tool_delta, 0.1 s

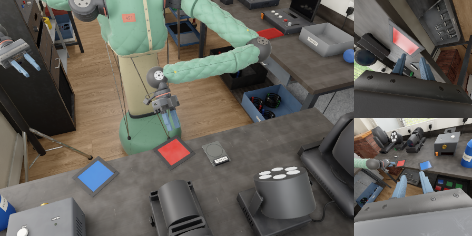R -536 501 734, 74 38 -56, -63 10 -77, 34. L -26 731 659, 30 69 -66, 61 39 69, 36. Camera 788, -1 72 70, 100 2 0

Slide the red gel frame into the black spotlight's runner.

R500500500 L507511492513494487500
